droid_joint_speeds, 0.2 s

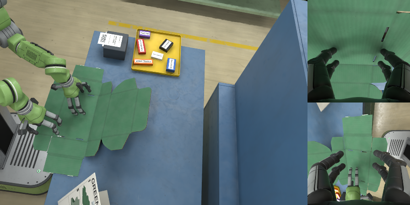R joints -14 -54 47 126 132 124 -31, 323 -156 971, 34 0 -94, -94 -1 -34, 72, tips 18 -44 147, 18 44 147, -18 44 147, -18 -45 147. L joints -31 -22 20 107 137 104 88, 402 56 844, 36 0 -93, -1 100 -1, 106, tips 18 60 146, 18 -62 147, -18 -61 147, -18 61 147. Torso joints 775. Base. Camera 641 -627 2064, 6 52 -85, 99 11 13

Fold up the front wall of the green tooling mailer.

[-0.83, 0.03, -1.06, 0.49, 0.13, -0.75, 1.24, 0.43, 0.000, 0.000, 0.000, 0.000, 0.000, 0.000, 0.000, 0.000, 0.000, 0.000, 0.000, 0.000, 0.21, 0.12, 0.38, -0.45, 0.01, 0.59, -0.50, 0.17, 0.005, -0.001, 0.002, 0.000, 0.000, 0.000, 0.000, 0.000, 0.000, 0.000, 0.000, 0.000, -0.001, 0.000, 0.000, 0.00]
